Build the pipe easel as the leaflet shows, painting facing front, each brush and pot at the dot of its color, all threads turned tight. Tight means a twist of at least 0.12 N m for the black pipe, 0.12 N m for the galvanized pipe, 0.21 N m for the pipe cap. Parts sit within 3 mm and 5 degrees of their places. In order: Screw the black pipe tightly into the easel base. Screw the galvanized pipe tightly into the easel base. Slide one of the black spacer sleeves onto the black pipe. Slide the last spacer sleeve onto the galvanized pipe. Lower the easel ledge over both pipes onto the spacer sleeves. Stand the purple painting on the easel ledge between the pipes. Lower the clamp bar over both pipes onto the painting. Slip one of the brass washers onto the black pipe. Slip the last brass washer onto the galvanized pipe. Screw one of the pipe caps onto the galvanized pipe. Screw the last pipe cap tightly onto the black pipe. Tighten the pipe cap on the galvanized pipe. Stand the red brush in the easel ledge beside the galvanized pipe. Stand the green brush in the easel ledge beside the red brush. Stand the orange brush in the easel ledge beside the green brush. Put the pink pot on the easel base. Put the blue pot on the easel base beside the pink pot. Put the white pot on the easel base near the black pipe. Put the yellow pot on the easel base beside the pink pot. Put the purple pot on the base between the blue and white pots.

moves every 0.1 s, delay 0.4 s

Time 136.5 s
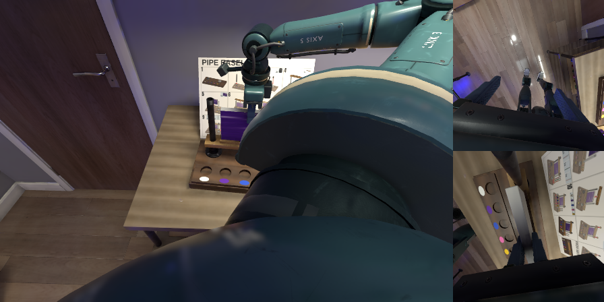C548 R515603370500600502512498599015e580528335 L401570242501600499556500583110e387528170 E444548

R500501500500500500514
hold
hold
hold
hold
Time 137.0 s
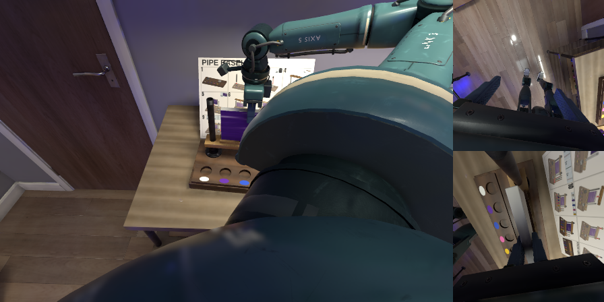C548 R515603370500600500512500599015e580528335 L401570242501600499556500583110e387528170 E444548

hold
R500489500500500500527
R499477500
R500467500e505500495
R505462501e508500492
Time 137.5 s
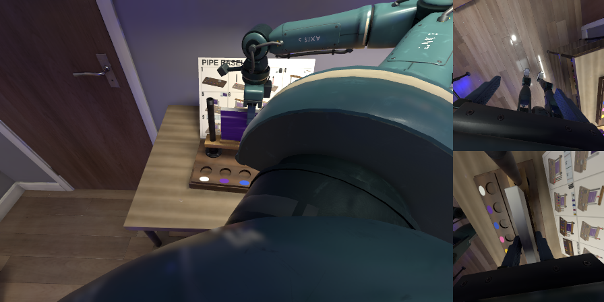C548 R515603370500600500512500599029e580528335 L401570242501600499556500583110e387528170 E444548

R524465505
R544472508500499500500
R557481510
R561490511500499500500
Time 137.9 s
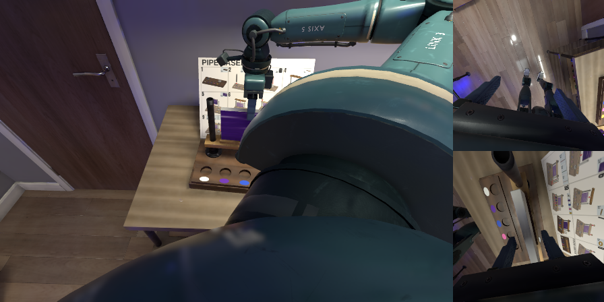C548 R515594370500600500512500599056e581527334 L401570242501600499556500583110e387528170 E444548

R561497511e515494471
R561499511500499500500e513498474
R563500508e511499476
R562500505500499499500e509500479
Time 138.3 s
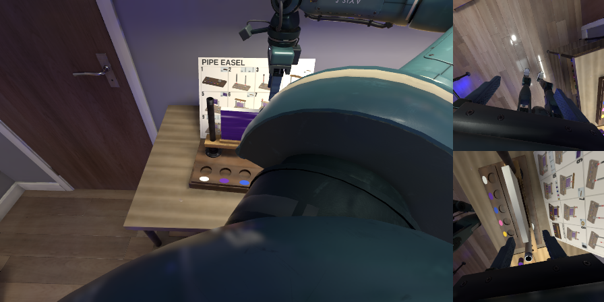C548 R532581374499600500511500599056e588522322 L401569242501600499556500583110e387528170 E444548

R563500500500498499500e508501480
R562500495e508501479
R562500489500499500500e508502477
R559500483e507502476
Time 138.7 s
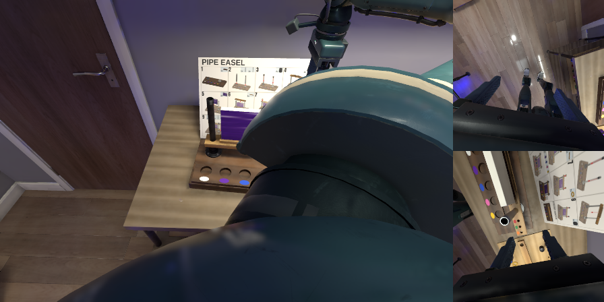C548 R560581378499600500510500600056e594520310 L401569242501600499556500583110e387528170 E444548

R556500476500499499500e507504473
R554502470500498499500
R551510468
R546518470500499499500e507519476
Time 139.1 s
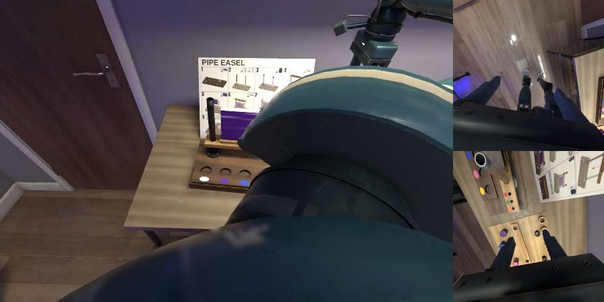C548 R587581376499600499507501600056e598521301 L401570242501600499556500583110e387528170 E444548

R532521478500499499500e510548482
R518521488e508565490
R511520493e501566499
R509519494e495562504
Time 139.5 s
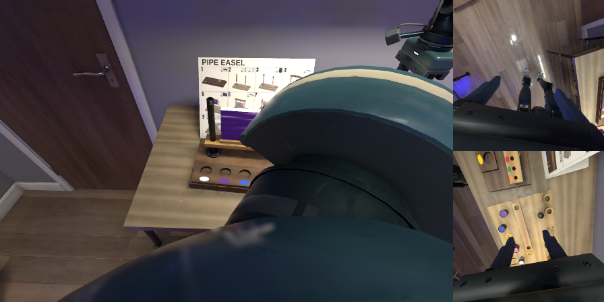C548 R611583364499600499506501600056e601523289 L401569242501600499556500583110e387528170 E444548

R510519494e491555507
R510525494500499499500e486555511
R509536494e476564517
R507543495e468564522
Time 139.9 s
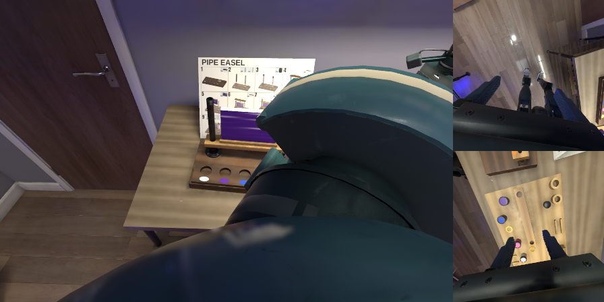C548 R621592356499600500504500600056e603547284 L401569242501600499556500583110e387528170 E444548

R504541497e468551523
R502534499e472537520
R501524500e479524516
R500516500e485514511
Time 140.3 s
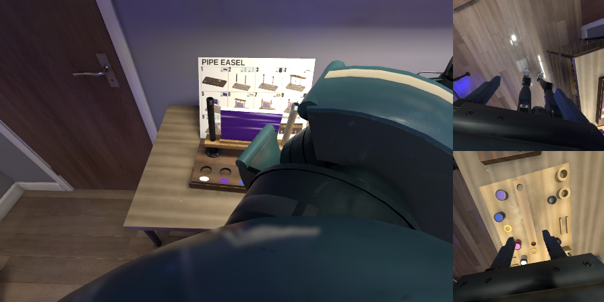C548 R626604354500600500503500600056e596574288 L401569242501600499556500583110e387528170 E444548

R500508500e493506505
Re499501502
R500500500499500500500
R500499500
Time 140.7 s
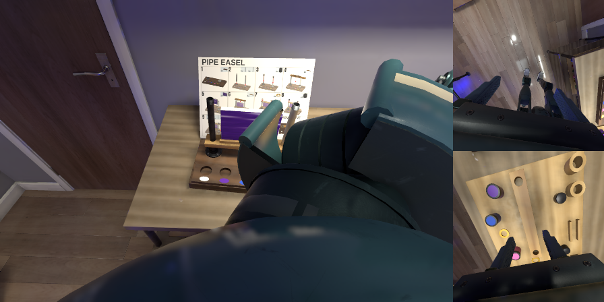C548 R627618353499600500503500600056e584591297 L401569242501600499556500583110e387528170 E444548

hold
hold
hold
hold
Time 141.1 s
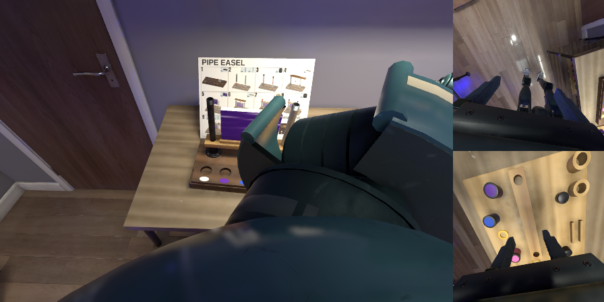C548 R627621353500600499503501600056e582593298 L401570242501600499556500583110e387528170 E444548

hold
R501500500
hold
hold
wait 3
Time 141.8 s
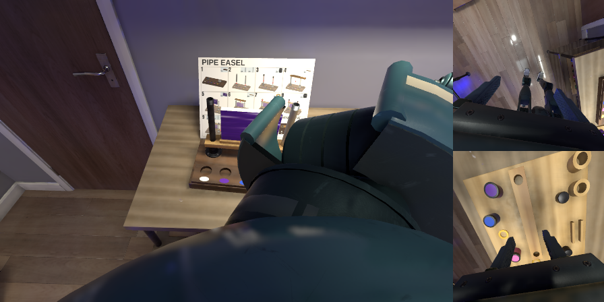C548 R627621353500600499503501600056e582592298 L401570242501600499556500583110e387528170 E444548

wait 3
R500493500
R500488500e509492495
R500488500e511490492
R500491499e509491493
R500495500
hold
hold
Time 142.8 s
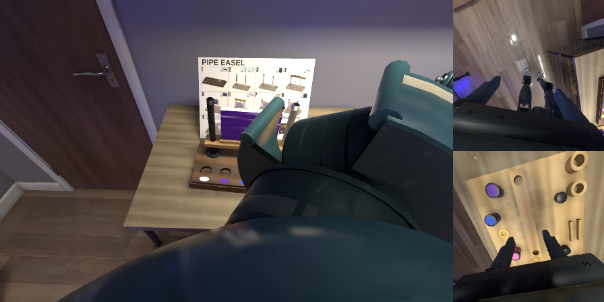C548 R627618353500600499503501600056e584591297 L401569242501600499556500583110e387528170 E444548

B503502500
B514508500
B526516500
B532519500
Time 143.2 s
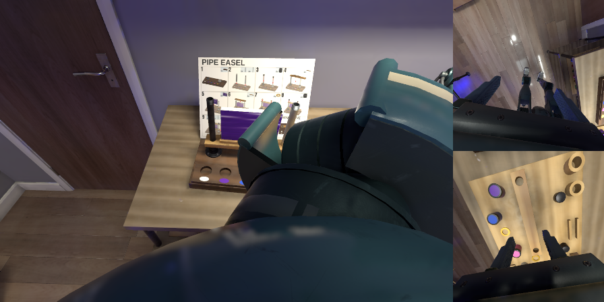C548 R627615353500600499503501600056e586588295 L401569242500600499556500583110e387528170 E444548

B527516500
B515509500
hold
hold
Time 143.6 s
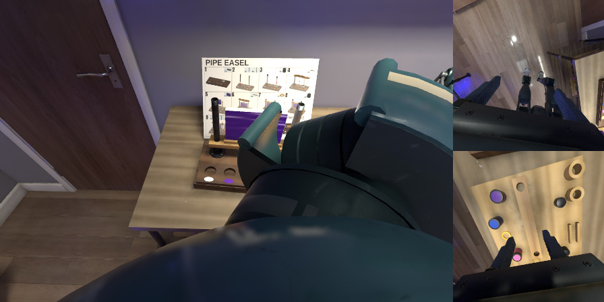C548 R627616353499600499503501600056e585588296 L401569242500600499556501583110e386528170 E444548

hold
hold
hold
hold
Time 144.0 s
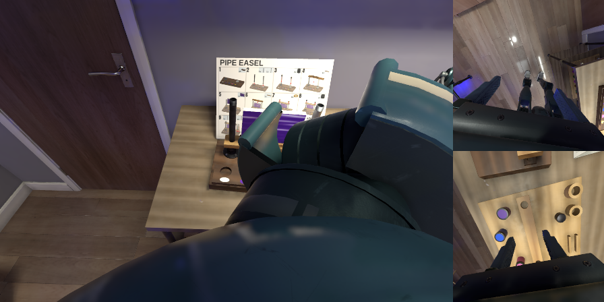C548 R627615353500600499503501600056e587588295 L401570242501600499556500583110e387528170 E444548

R508500500e505493498
R515500500e511486496
R523501499e515479495
R528502499501500500500e517474496
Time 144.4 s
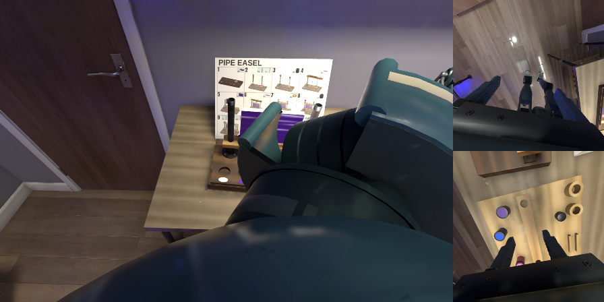C548 R627615353500600499503501600056e587588295 L401569242501600499556500583110e387528170 E444548

R525504500e513477499
R519507500
R511509500
R505508500
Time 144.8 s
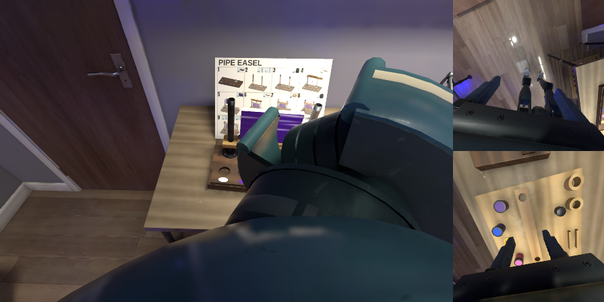C548 R633616352500600499503501600056e591583294 L401569242501600499556500583110e387528170 E444548

hold
hold
R500500500
hold
